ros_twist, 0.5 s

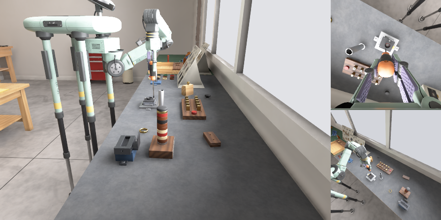R 536 -175 213, 1 1 -100, -59 81 0, 31. Base. Camera 877 -1285 417, -22 91 -36, 97 24 0

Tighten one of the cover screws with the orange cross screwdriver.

twist: {linear: {x: 0.003, y: -0.001, z: 0.000}, angular: {x: 0.01, y: 0.00, z: -2.15}}
gripper: {position: 0.022}
cmd_vel: {linear: {x: 0.000, y: 0.000}, angular: {z: 0.000}}
